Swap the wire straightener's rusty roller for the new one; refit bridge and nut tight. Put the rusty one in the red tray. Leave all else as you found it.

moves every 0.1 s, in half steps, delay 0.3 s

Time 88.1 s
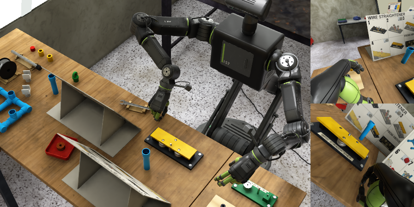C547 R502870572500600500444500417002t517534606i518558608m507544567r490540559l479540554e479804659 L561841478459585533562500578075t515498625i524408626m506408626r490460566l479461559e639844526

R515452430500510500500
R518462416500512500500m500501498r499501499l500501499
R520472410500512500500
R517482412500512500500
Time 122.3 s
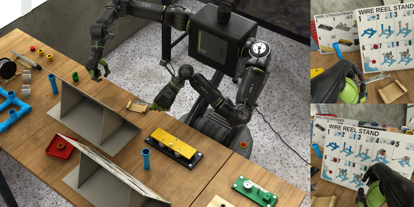C547 R438840602540586468438500422008t518531607i518563608m507544574r490540566l478539559e452813710 L497853566453586518543505590002t518467607i519443609m507456564r490458558l478459552e593849553

L561500409498508500500
L563500407500508500500
L561502409500508500500
L558504412500508500500
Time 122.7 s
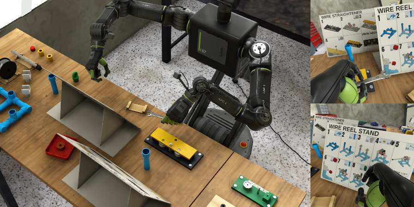C547 R438840602540586468438500422008t518531607i518563608m507544574r490540566l478539559e452813710 L509853549455587520548506587002t518467607i519443609m507456564r490458558l478459552e612848549

L555506418498506500500
L551508427498506500500e543486501
L542510440500506500500
L535510450500506500500
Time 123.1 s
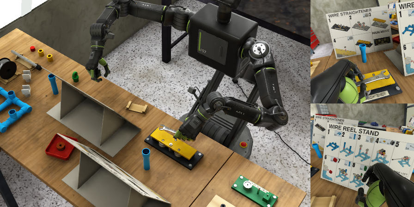C547 R438840602540586468438500422008t518531607i518563608m507544574r490540566l478539559e452813710 L522854529456587522554505584002t518467607i519443609m507456564r490458558l478459552e626847549

L529512461498506500500
L520512474
L512512484500502500500
L506508493
